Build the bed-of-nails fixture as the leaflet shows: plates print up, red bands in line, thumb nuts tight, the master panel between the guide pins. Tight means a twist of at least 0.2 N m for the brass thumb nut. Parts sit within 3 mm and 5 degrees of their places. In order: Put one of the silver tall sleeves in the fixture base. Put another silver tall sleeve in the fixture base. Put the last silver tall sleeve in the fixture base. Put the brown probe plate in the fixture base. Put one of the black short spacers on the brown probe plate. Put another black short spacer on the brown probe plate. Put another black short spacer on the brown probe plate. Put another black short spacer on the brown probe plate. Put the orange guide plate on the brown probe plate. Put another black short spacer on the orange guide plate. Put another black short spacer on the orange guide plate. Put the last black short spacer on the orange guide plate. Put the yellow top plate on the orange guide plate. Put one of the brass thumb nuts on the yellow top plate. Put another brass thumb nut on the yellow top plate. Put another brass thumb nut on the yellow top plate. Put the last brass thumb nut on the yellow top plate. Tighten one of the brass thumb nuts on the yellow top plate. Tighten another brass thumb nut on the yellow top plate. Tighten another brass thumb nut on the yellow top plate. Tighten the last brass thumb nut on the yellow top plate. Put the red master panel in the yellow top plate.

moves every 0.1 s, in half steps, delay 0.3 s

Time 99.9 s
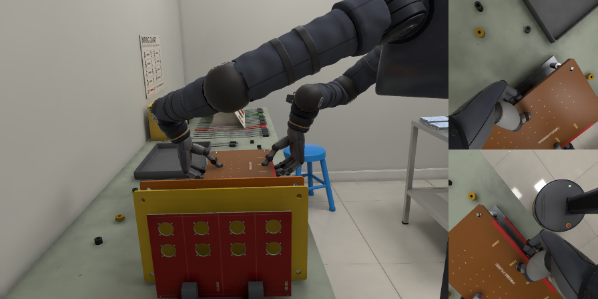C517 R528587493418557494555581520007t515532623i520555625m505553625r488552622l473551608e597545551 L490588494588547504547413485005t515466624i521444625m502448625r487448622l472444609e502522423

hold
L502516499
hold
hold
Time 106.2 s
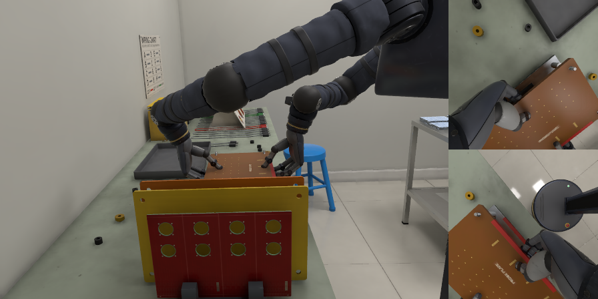C517 R528589493419558494557580519007t516533623i522556625m502553625r486553621l474551608e597545551 L490589494589546502546412486005t515465624i520444625m506446625r487448622l472444609e502522424

R502528499 L503532501
R502528499 L503530501
R502520499i497473486m498488493 L503522501
R502512499 L503514503
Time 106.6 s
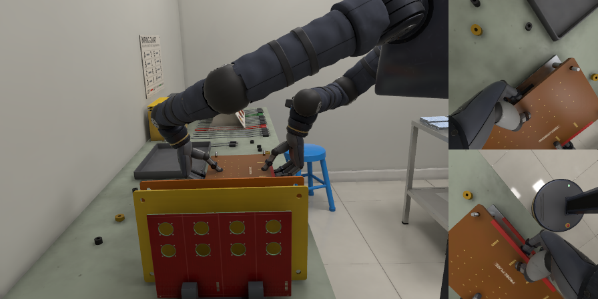C517 R528592493419558494557580519007t516533623i522556625m508553625r486553621l474551608e597546551 L490592494589546503546412486006t516465624i521443625m507446625r488448622l472444609e502523425

L503506503m498513492l502503499
Rt501536483m502486492
hold
Rm501487492 Lm503509495l501502499
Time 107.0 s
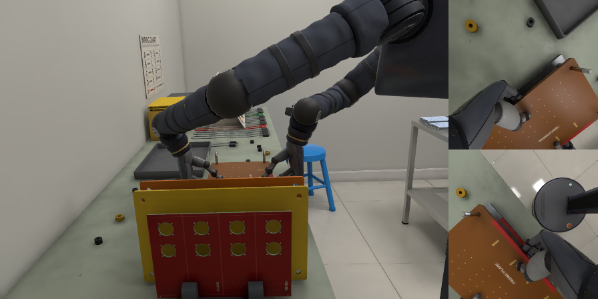C517 R528597493419558494556580519007t516533623i521556625m503553625r486553621l474551608e598547550 L490597494589546503546412486005t516465624i521444625m507447625r488448622l472444609e503526427

Rm496490494l500499499
R502498499 L503504501
R502500499t500528489i498479491m498491495r502492496 L505508502t504466485i498520491m500508495r501506497
Rt500510497i499493497m501497498r501497499l501500500 Lt501488497i499507498m499503499r500502499l500501500
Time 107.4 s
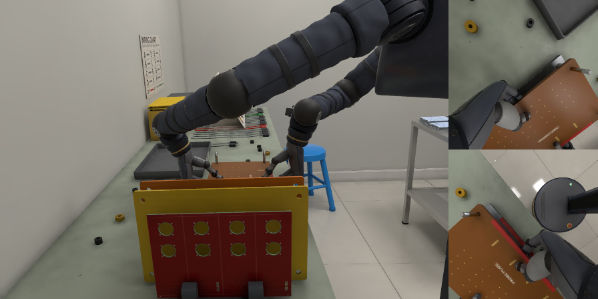C517 R528597493419558494556581519007t516533623i522556625m509553625r486553621l474551608e598547550 L490597494588547503547413486005t515466624i521444625m502447625r488448622l473444609e503526427

Rt500499500i500501500m502501500r500501500l500501501 Lt499500500i498499500m499499500r500499500l500499500
Rt500498500i500501500m502502500r500502500l500503501 Lt499501499i496497500m499497500r500497500l499497500
Rt500497500i500502500m501502500r500503499l499503500 Lt500502499i499497500m500495500r500496500
Rt500496500i500502500m501503500r500504499l500505500 Lt500502499i500496500m500493500r500496500l500495500
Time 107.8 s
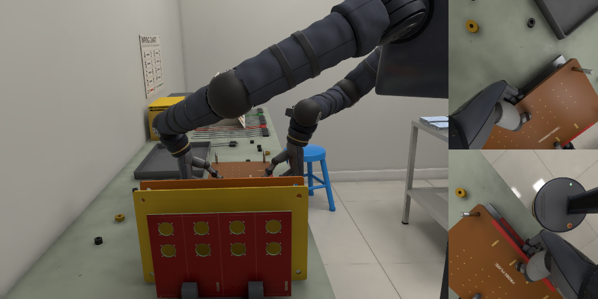C517 R528598493419558494556581519008t516533623i522557625m506554626r486554621l474551608e598547550 L490597494588547503547413486006t516467624i525444625m504448625r488448622l473444609e503526427

R501500502t499495500i500505499m500509499r500506499l499511500 Lt500504500i500493500m500488500r500491500l500492500
Rt499497501i500504500m499508499r501508500l499511501 Li500495500m500485501r500491500
Rt499501501m498505500r501506501l499509501 Lt500502501m500482502r500492500l500495500
Ri499501500m497501500 Lt500499501m500485503r499493500
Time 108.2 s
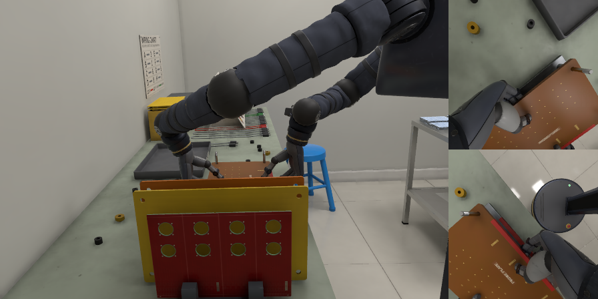C517 R528597492420559494558580519015t516529623i522561626m508558626r486558621l473555608e598547550 L490597494587550503550414486012t515470624i521440626m504447624r488444622l473440609e503525426

Rl500502500 Lm500484504r499493501
Rm498500500 Lt500498500m500485504r499493501
L506508499m500485505
L506506499m500485505r500494502
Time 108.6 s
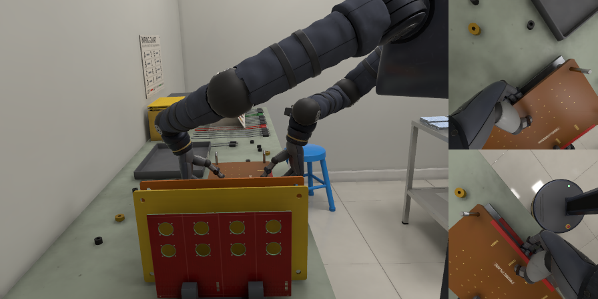C517 R528597492420560494558579519022t515528624i521565625m506565625r487565621l472566609e598547550 L490597494586550503550415486021t515473624i521435625m504440622r488438621l473433609e503525426

R501500502 L504506498i500501500m500485506r500494502
R515500500 L489506500m500485505
R530500500e518512505 L474508501i499501500m500485505
R535496500 L467508499
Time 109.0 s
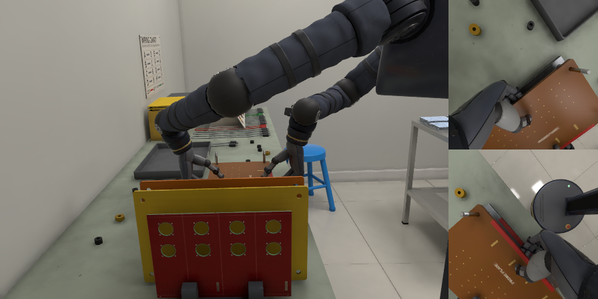C517 R528597492420560494558579519021t515528624i521565625m504565625r487566622l472567609e598547550 L490597494586551503550415486021t515471624i521434626m504437623r487435621l473432609e503525426

R530486500 L465504500m500494502r500502500
R522460499 L466494502m500509498r500504499
R513440501 L468484501m500512497r500504499
R504456500 L477460502m500510498
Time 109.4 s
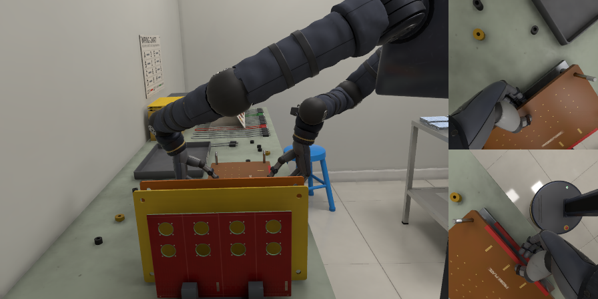C517 R533597492420560494558579519021t515529624i521565625m504565625r487566622l472567609e601549551 L485598494587550503550414486027t515471624i521435626m504423628r487430622l473432609e503525430

L487438501m500505499
L495456498
R502500499 L499484498
hold
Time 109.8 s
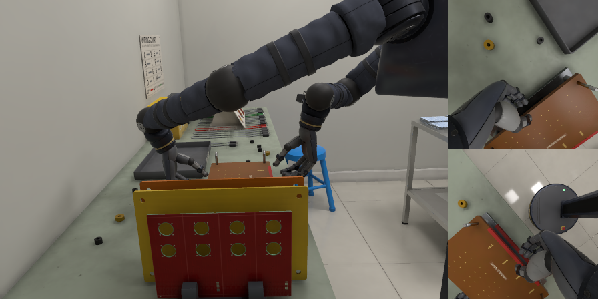C517 R537588492420560494558579519021t515529624i521565625m504565625r487566622l472567609e600547553 L478593495587549503549414486022t515471624i521435626m504433626r487434621l473432609e502523435

hold
hold
R500500500
hold
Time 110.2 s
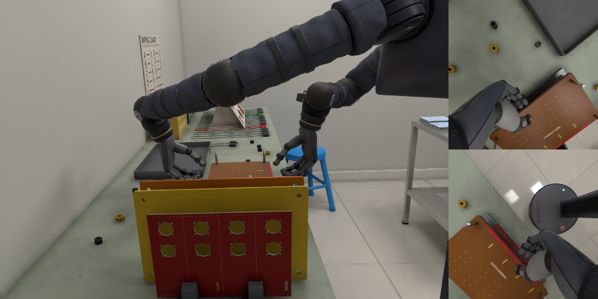C517 R537587492420560494558579519021t515529624i521565625m504565625r487566622l472567609e600547553 L477587495587550503550414486021t515471624i521435626m504435626r488434621l473432609e501521433

R497500499 L500502500
hold
hold
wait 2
Lt500504501i500494501m500503497r500501500
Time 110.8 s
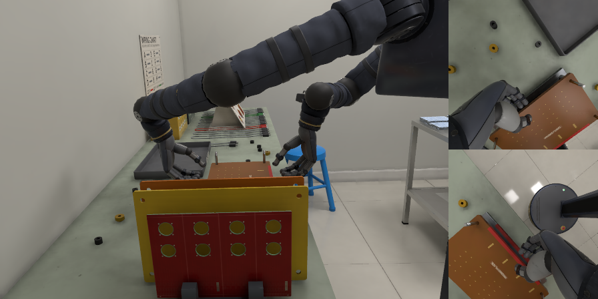C517 R536588492420560494558579519021t515529624i521565625m504565625r487566622l472567609e600547553 L477588495587550503549414486021t515471624i521435626m504435626r488434621l473432609e501521433

Lt500516502i499481502m500515485r501512493l501506498
Lt499530501i496468500m501521468r502523476l505521487
Lt500535498i495467497m502516457r502524456l507529468
Lt500526496m501507469r502513457l504520459
Lr501503474l501506469
Lm500500495r500497490l500499483
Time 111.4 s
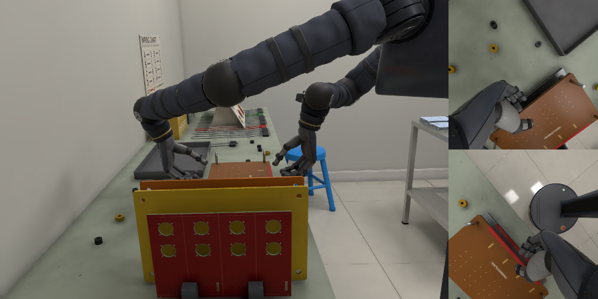C517 R536588492420560494558579519021t515529624i521565625m504565625r487566622l472567609e600547553 L477588495587550503549414486038t515487627i519416628m505451609r488448612l475441605e501521433

Lm500499496r500499496
Lr500499497l500500496
Rt500496501i500506502m500497498r501499500
Rt499484502i498519503m501485486r501488492l501496498
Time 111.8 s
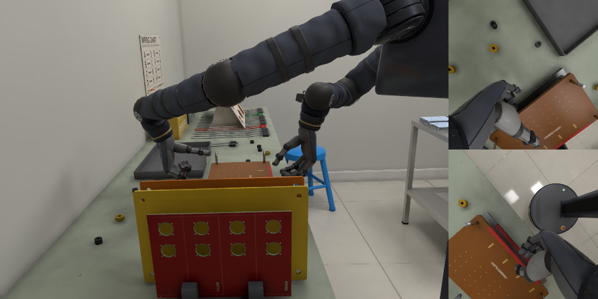C517 R536588492420560494558579519021t515529624i521565625m504565625r487566622l472567609e600547553 L477588495587550503549414486071t515512623i515395624m506457578r490460570l479461563e501521433

Rt500470501i496532501m501479468r502478476l505481488 Lr500500499
Rt500465498i495533497m502483456r502476457l507471469
Rt500474496m501493469r502487458l505478459
Rt500487497i498509497m501501483l501492468
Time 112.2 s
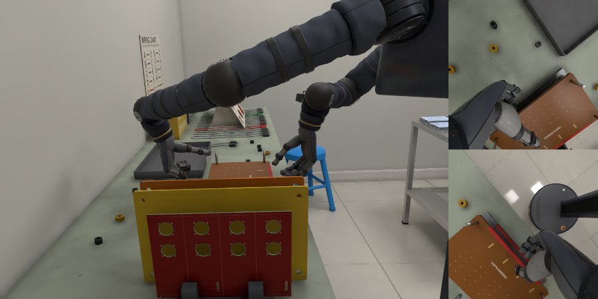C517 R536588492420560494558579519027t515524626i520572627m504559621r488562620l473566609e600547553 L477588495587550503549414486072t515512623i515395624m506456575r490460567l479461560e501521433

Rm500501493
Rm500501496l500501493
Rr500501496
Rl500501497
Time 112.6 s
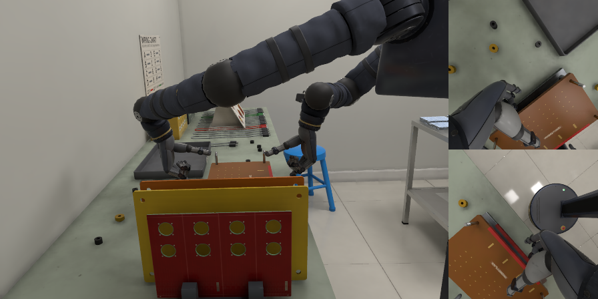C517 R536588492420560494558579519069t515489623i516603625m506543578r490539572l479537567e600547553 L477588495587550503549414486072t515512623i515395624m506456575r490460566l479461559e501521433

hold
hold
hold
hold
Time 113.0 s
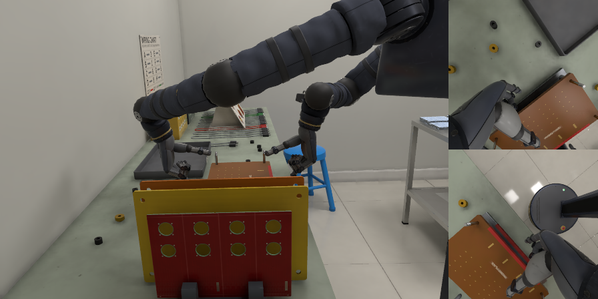C517 R536588492420560494558579519071t515488623i515604624m506544574r490540567l479539560e600547553 L477588495587550503549414486072t515512623i515395624m506456575r490460566l479461559e501521433

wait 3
R499486512497504497500t500503501i500497501 L490490491499500503500t500492502i499502501
R497474523491508495500t500511501i500488501 L477484477499500507500t500483502i499511502
R494474546477518488500t500511501i500488501 L454488455497498517500t500483501i500511501e492476468
R492480565464530483500t500512500i500489500 L434496435493496529500t500488500i500510500e493472455
R491486572459538481500t500511500i500490500 L425502426491494539500t500490500e497474444
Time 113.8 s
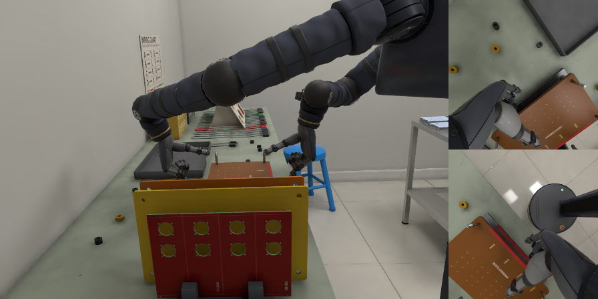C517 R536586494421561495560579516068t515490624i515602625m506544574r490540566l478539560e600546554 L476586493586551503551415487067t515508624i515396624m506456575r490460566l479461559e501520433

R491490568458540479500t500512500i500489500 L427506425489492544500t500486500i500509499
R490492561460540479500t500513500i500490500 L427508425489490549500t500487500i500511500
R491492559462542480500t500511500i500489500 L427510425492488550500t500490500i500512500
R492492556464544479500t500510500i500490500e523512507 L429510424492488550500t500497500i500512500
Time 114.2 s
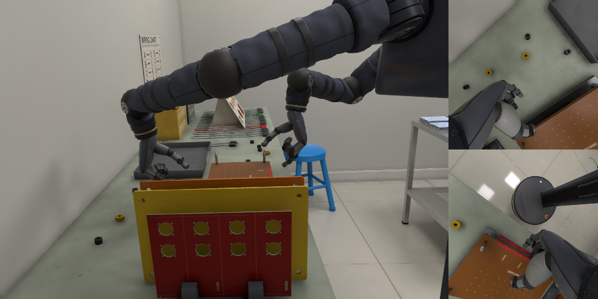C517 R535582508428569495569570480044t515505624i515586626m506544574r490540566l478539560e606547561 L461587479571570502570429493043t515491625i515410625m506456575r490460566l479461559e499515424

R491492554467546480500t500508500i500494500e519512503 L429512424492488550500t500499500i500507500
R491492552467546480500t500500499i500496499 L429514424493488549500t500498500i500505500
R491492552467548480500t501506499i501490498m500500499r500500498l501500498 L429514424497488547500t500500499
R492492552471550480500t500499500i499498500m500500501r500500499l501500500 L430518426497488543500t501494499i501508499m500500499r500500499l500500499
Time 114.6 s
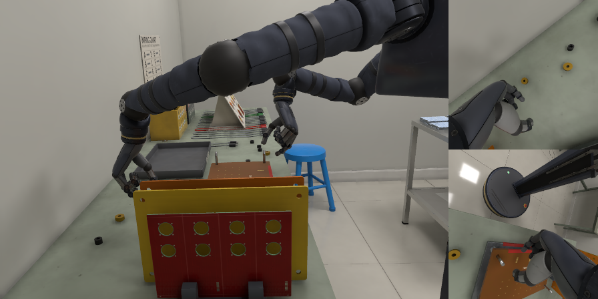C517 R533580521439579495565547440024t515519625i515573626m506544574r490540566l478539560e613548565 L443590463540591501591459504024t515480625i515425625m506457574r490460566l479461559e501512410

R492494552474550481500t500507499i500495499m500500499l500500499 L432522432498490536500t500498500i500503500m501500500r499500500l501500500e505508491
R492494550474550481500t500500501i499504501m500500501r500500501l500500501 L452526451499494522500t501492499i501508499m500500498r500500499l500500499
R492494550476552480500 L473526473499496512500t500499500i500502500m500500501r500500501l500500501
R492494552478552481500 L488518488t499502500i499498500
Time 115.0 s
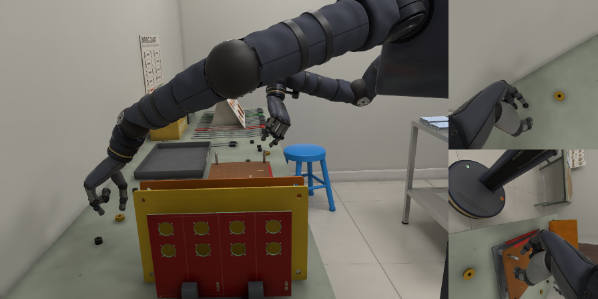C517 R532579532450587496542520411018t515522624i516567625m506544574r490540565l479539559e616550566 L426593446508600501599492513018t515476624i516431625m506457574r490460566l479461559e504512402

R492494552478552481500 Lt499504501
R492496550481554482500
R489500549485556481500
R485508550485556481500
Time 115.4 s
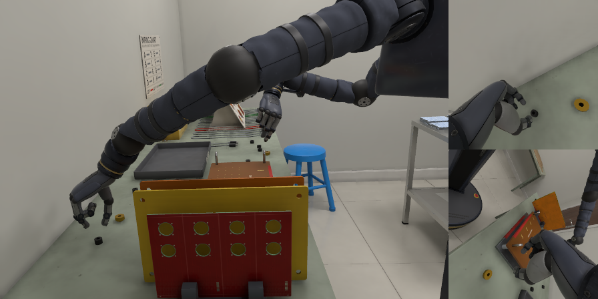C517 R530578544463593497505499400019t515523625i515570626m506544574r490540566l479539560e619551567 L420598441500600500599500516016t515475624i515432625m506457574r490460566l478461560e504514403

R481514550487556482500
R477522547490556483500
R476528544492558482500
R473534543494558483500
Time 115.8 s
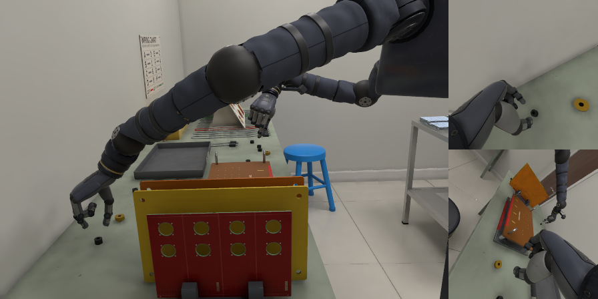C517 R528579555476597498462488408019t515523625i515570626m506544574r490540566l479539560e621551567 L420598441500600500599500516019t515477625i515430625m506457575r490460566l478461560e504514403

R470540542496558482500
R467546543497556484500
R467548543500552485500
R477546532501538488500
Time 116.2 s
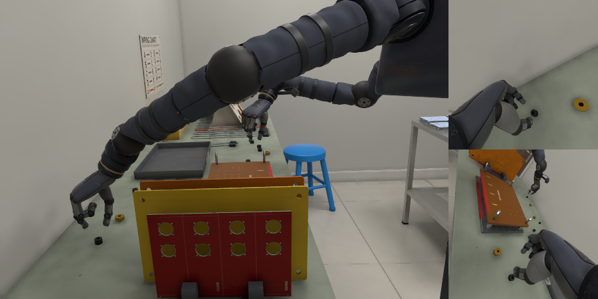C517 R523586565489599499425491434019t515523625i515570626m506544574r490540566l479539560e620552566 L420598441500600500599500516019t515477625i515430625m506457575r490460566l478461560e504514403

R487538515502520495500
R496522506
hold
hold
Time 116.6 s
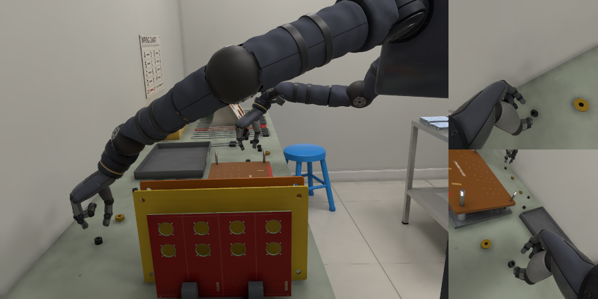C517 R518596573500600499407499463019t515523625i515570626m506544574r490540566l479539560e615551563 L420598441500600500599500516019t515477625i515430625m506457575r490460566l478461560e504514403

hold
R499520498 L500520500
R497540499502500499500 L500540500
R498544501 L500544500
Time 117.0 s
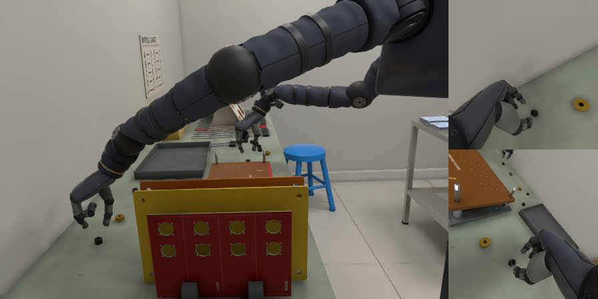C517 R517598573500600499407500464019t515523625i515570626m506544574r490540566l479539560e614551563 L420598441500600500599500516019t515477625i515430625m506457575r490460566l478461560e504514403

R501538502t500506500i500495500 L498536501t500494500i500504500
R502526499t500507500i500494500 L500526500t500493500
R500514500t500507500i500494500 L500514500i500505500
Rt500506500i501494500 Lt500495500i500505500
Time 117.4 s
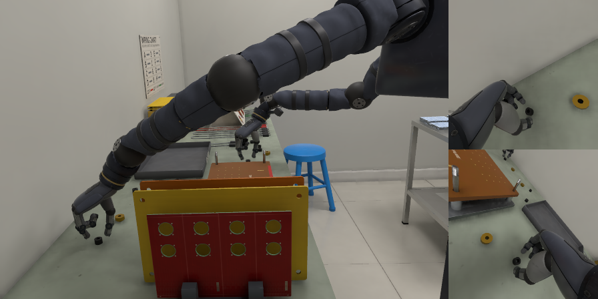C517 R517605573500600500407501464019t515523625i515570626m506544574r490540566l479539560e613552561 L420605441501600500599499516018t515477625i515430625m506457575r490460566l478461560e504518406

R500502500t500506500i501494500 L502502499t500496500
Rt500506500i501493500 Lt500495500i500505500
Rt500504499i500495499 Lt500495500i500505500
Rt500510496i501489496m500500498r500500498l500500498 Lt500495500i501506500
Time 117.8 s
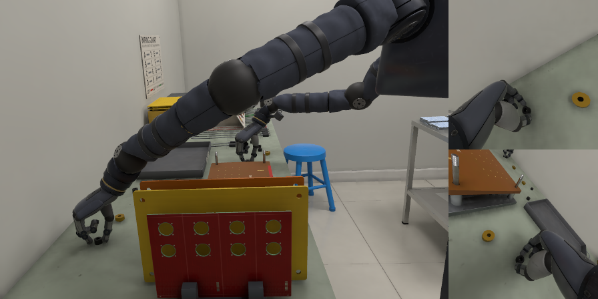C517 R517608573500600500407500464007t515531625i516563626m506544574r490540566l479539560e613552560 L420608441500600500599500516008t515469625i515435625m506457575r490460566l478461560e505520409

R502498499t501516494i502483493m500500497r500500497 L500498500t501496499i501505499r500500499
R502474499t501518493i503482493m500500497l501500497 L500476500t501490496i502511496m500500497r500500497l501500498
R500448500t501518494m500500497r500500497 L503450501t502484494i503516494
R503446492m500500497r500500497l501501498 L510446502t502482493i503517493m500500497r500500497l501500497
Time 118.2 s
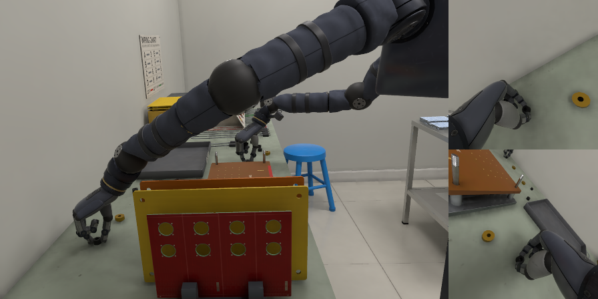C517 R517608573500600500407500464004t515533625i515560626m506544574r490540565l479539559e613552560 L420608441500600500599500516004t515466625i515438626m506457575r490460566l478461560e505520408

R506458480m500500497r500500497l500500498 L522460505t502482494m500500497r500500497l501500497
R512462453m500500497r500500497l500500498 L548468514500496500500m500500497r500500497
R516454427e528514505 L573466522500490500500m500500497r500500497l500500498e513468455
R523452413m500500497r500501497l500501498e533504520 L588464524500488500500m500500497r500500497l500500498e513468459
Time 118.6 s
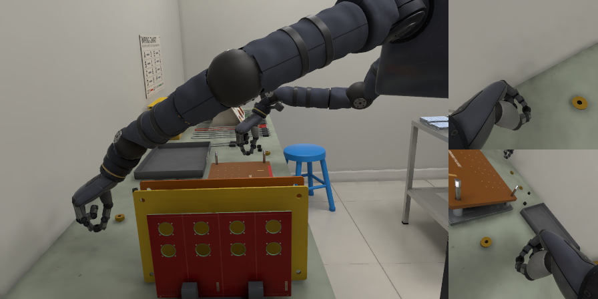C517 R518599572500600500407500464004t515533624i516560625m506544570r490540561l479540556e614552562 L421599441500600500599500516002t515465624i516439625m506457572r490460563l479461557e505516404

R525454410e525504511 L595466526500486500500
R525458408m500500497l500501498e514512492 L595470527499486498500m500500497r500499497l500499498
R524460406 L594472528501486497500
R522462407m500501497r499501499l500501498e500506491 L594472528501484497500m500500497l500499498
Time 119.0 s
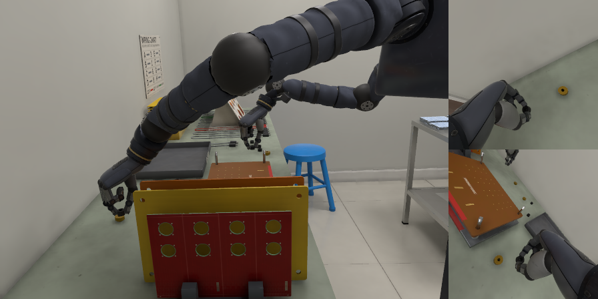C517 R521589556500600501407500464004t515533624i516560625m506544567r490540558l479540553e620554564 L437591446499600500597501523003t515465624i517439625m506456568r490460559l479461554e507510394

R520468412e496498500 L595472527499484498500
R515482436e496500495 L594472528499484498500i502516495m500499498r499499499l500499499
R511498460r500502499 L594472528499486498500
R505502482 L594476528499488498500
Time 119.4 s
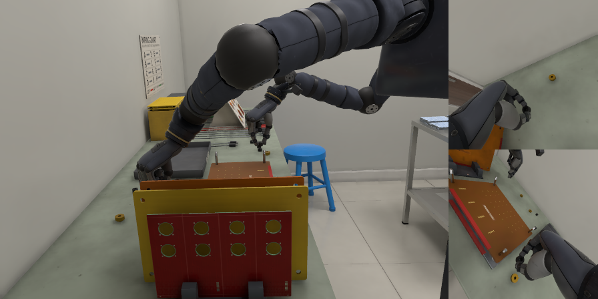C517 R526580535500600501407500464004t515533624i516560625m506545563r490541557l478541551e622556561 L458585452499600500594501534003t515465624i517439625m506456564r491459557l479459552e509507390

L588480526499490498500t503483494i502517494r500498499
L564494522499492498500
L539506513
L518508505
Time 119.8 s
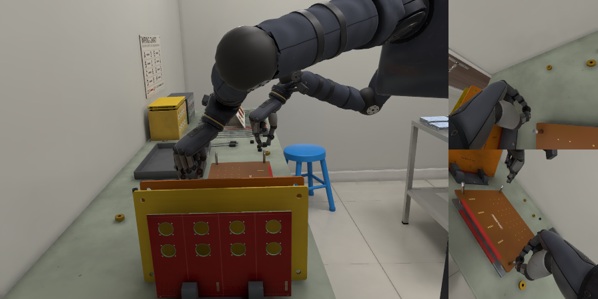C517 R528579527500600500407500464004t515533624i516560625m506545563r490543556l478542551e621557560 L479579457499600500590501543003t515465624i516439626m506455563r490458556l478459551e509507391

hold
hold
R500500500
R500502500 L501500502
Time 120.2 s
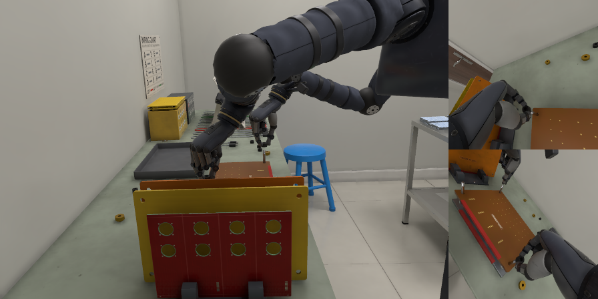C517 R528579527500600500407500464004t515533624i516560625m506545563r490543556l478542551e621557560 L486579460499600500589501545003t516465624i516439626m506455563r490457556l478459551e508510393

R500508500 L503506503499500498500
R500514500 L504512500
R501514502 L504514500
R501514502 L503512501
R500514500 L500514500
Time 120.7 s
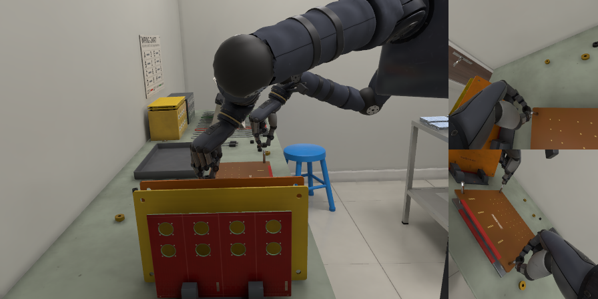C517 R528580527500600500407500464004t515533624i516560625m506545563r490543556l478542551e621557560 L486580460500600500589500545003t516465624i516439626m506455563r490457556l478459551e508511394

R500512500 L500514500
R500508500
hold
hold
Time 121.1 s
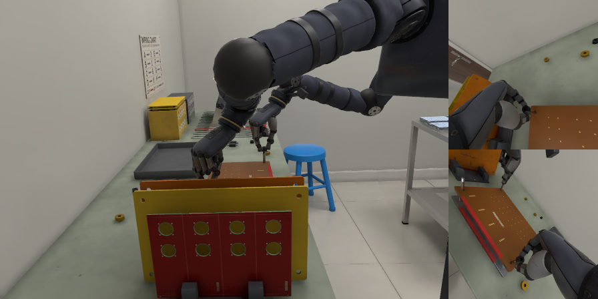C517 R528583528500600500407500464004t515533624i516560625m506545563r490543556l478542551e622557559 L487582460500600500589500545003t516465624i516439626m506455563r490457556l478459551e508512394

hold
R498530501 L499500498
R498558501t500513496i502487496 L499492498
R500546500t500505499i501495499 L500486500
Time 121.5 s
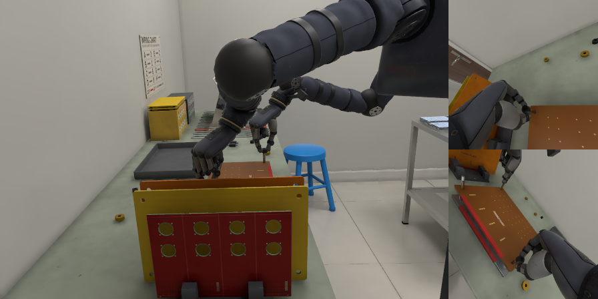C517 R528584527500600500407500464004t515534624i516560625m506545563r490543556l478542551e623558559 L487583460500600500589500545003t516465624i516439625m506455563r490457556l478459551e508512394

R500518500t500499500i500501500 L500482500
Rt500498500i500502500 L502488499
R502502499t500497500i499503500
Rt500496500i499504500
